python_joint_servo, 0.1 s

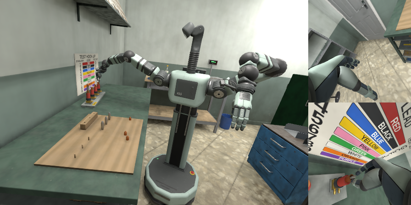R joints 155 56 -96 60 -18 -23 37, 68 -856 147, 0 -6 -100, -28 -96 6, 6, tips 13 26 104, 13 52 105, 6 37 56, -8 35 50. L joints 151 49 50 110 65 -8 -33, 504 266 242, 0 0 -100, -100 0 0, 81, tips 13 10 103, 18 -89 104, 3 -89 105, -11 -90 102. Torso joints 705. Base. Camera 1077 158 455, -87 -35 -34, -41 91 11
right.servo_j([2.705, 0.970, -1.680, 1.054, -0.306, -0.409, 0.641])
right.gripper.move(0.006)
right.move_thumb(0.013, 0.026, 0.104)
right.move_index(0.013, 0.052, 0.105)
right.move_middle(0.006, 0.037, 0.056)
right.move_ring(-0.008, 0.035, 0.050)
left.servo_j([2.642, 0.852, 0.880, 1.911, 1.141, -0.142, -0.577])
left.gripper.move(0.081)
left.move_thumb(0.013, 0.010, 0.103)
left.move_index(0.018, -0.089, 0.104)
left.move_middle(0.003, -0.089, 0.105)
left.move_ring(-0.011, -0.090, 0.102)
torso.move(0.705)
base.move(0.000, 0.000, 0.000)

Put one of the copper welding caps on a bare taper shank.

right.servo_j([2.687, 0.884, -1.671, 1.151, -0.310, -0.397, 0.642])
right.gripper.move(0.018)
right.move_thumb(0.013, 0.017, 0.104)
right.move_index(0.013, 0.060, 0.105)
right.move_middle(0.005, 0.036, 0.059)
right.move_ring(-0.008, 0.034, 0.053)
left.servo_j([2.640, 0.854, 0.879, 1.909, 1.140, -0.142, -0.579])
